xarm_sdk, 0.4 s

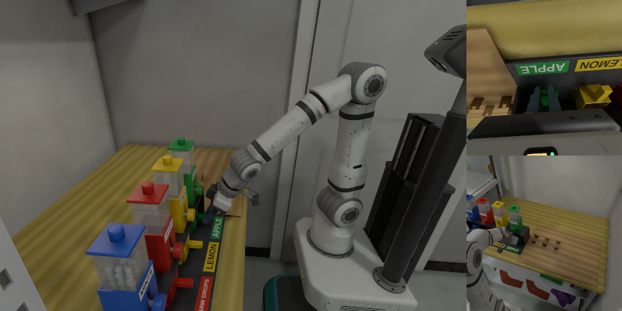R 492 103 48, 50 0 -87, -1 100 0, 13. Base. Camera 376 688 549, 6 -90 -43, -100 -8 2
arm.set_servo_cartesian([492.4, 103.0, 47.6, -179.7, 30.0, -179.3])
arm.set_gripper_position(103)
base.move(0.0, 0.0, 0.0)

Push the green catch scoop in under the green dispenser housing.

arm.set_servo_cartesian([492.5, 103.1, 44.7, -180.0, 29.4, -179.4])
arm.set_gripper_position(218)
base.move(-0.1, 0.0, 0.0)
